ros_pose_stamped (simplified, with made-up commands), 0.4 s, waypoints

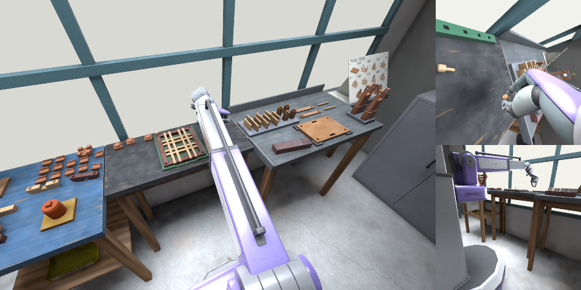R 722 -195 895, -35 -7 -93, 45 -89 -10, 0, tips 15 41 122, 15 67 123, 6 34 76, -8 29 68, -17 31 61. Base. Camera 32 137 1487, 67 -30 -68, -41 -91 0
pose: {position: {x: 0.7217, y: -0.1954, z: 0.8953}, orientation: {x: -0.954, y: -0.236, z: 0.182, w: 0.010}}
gripper: {position: 0.0000}
thumb: {thumb_x: 0.0148, thumb_y: 0.0412, thumb_z: 0.1218}
index: {index_x: 0.0153, index_y: 0.0671, index_z: 0.1226}
middle: {middle_x: 0.0064, middle_y: 0.0335, middle_z: 0.0760}
ring: {ring_x: -0.0079, ring_y: 0.0292, ring_z: 0.0682}
little: {little_x: -0.0170, little_y: 0.0306, little_z: 0.0608}
base: {forward: 0.0000, left: 0.0000, turn_left: 0.000}

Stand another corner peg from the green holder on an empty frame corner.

pose: {position: {x: 0.7613, y: -0.1928, z: 0.8952}, orientation: {x: -0.959, y: -0.273, z: 0.054, w: 0.057}}
gripper: {position: 0.0006}
thumb: {thumb_x: 0.0155, thumb_y: 0.0532, thumb_z: 0.1173}
index: {index_x: 0.0168, index_y: 0.0564, index_z: 0.1207}
middle: {middle_x: 0.0074, middle_y: 0.0322, middle_z: 0.0709}
ring: {ring_x: -0.0083, ring_y: 0.0291, ring_z: 0.0635}
little: {little_x: -0.0170, little_y: 0.0306, little_z: 0.0578}
base: {forward: 0.0001, left: -0.0005, turn_left: 0.000}
